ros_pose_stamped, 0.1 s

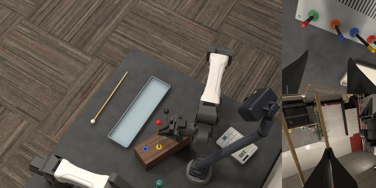R 172 -17 219, 94 24 -23, -25 97 1, 5. L 393 297 115, 2 5 -100, -1 100 5, 75. Camera -100 644 1826, 22 -43 -88, -92 -40 -4
right_pose: {position: {x: 0.1723, y: -0.0168, z: 0.2187}, orientation: {x: -0.095, y: 0.777, z: 0.080, w: 0.617}}
right_gripper: {position: 0.0048}
left_pose: {position: {x: 0.3931, y: 0.2968, z: 0.1147}, orientation: {x: -0.006, y: 1.000, z: 0.024, w: 0.011}}
left_gripper: {position: 0.0750}

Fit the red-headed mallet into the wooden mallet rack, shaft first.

right_pose: {position: {x: 0.1724, y: -0.0170, z: 0.2186}, orientation: {x: -0.095, y: 0.777, z: 0.080, w: 0.617}}
right_gripper: {position: 0.0278}
left_pose: {position: {x: 0.3931, y: 0.2967, z: 0.1147}, orientation: {x: -0.006, y: 1.000, z: 0.024, w: 0.011}}
